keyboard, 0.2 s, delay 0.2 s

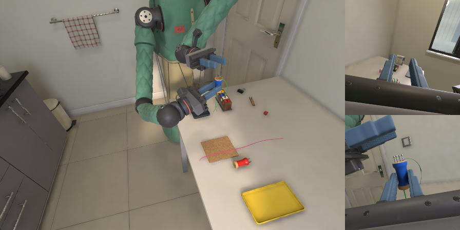R 125 376 543, 87 -26 41, 43 0 -91, 23. L 130 286 551, 51 -16 -85, -86 0 -52, 30. Camera 647, -7 68 73, 100 10 0

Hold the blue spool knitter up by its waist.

R> x23 L> d5 r6 w27
